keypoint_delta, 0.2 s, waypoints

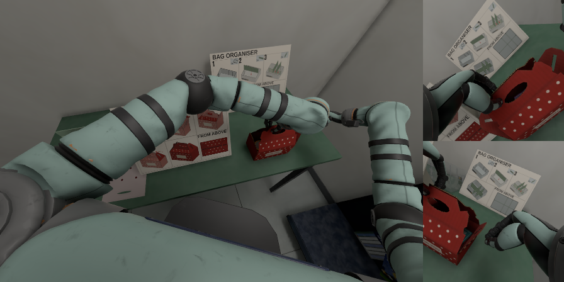R 393 467 361, -41 91 -9, -22 0 98, 0, tips 12 34 104, 18 42 105, 3 41 104. L 226 441 338, 0 100 0, 23 0 -97, 13, tips 14 -30 102, 18 -55 104, 4 -56 104. Base. Camera 609, -1 84 54, 100 2 0

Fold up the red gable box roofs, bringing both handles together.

R500500500500500500500500500t501503499i499497499m500500500 L500506499498499504500499495t500499500i500501500m500500499 B500500500
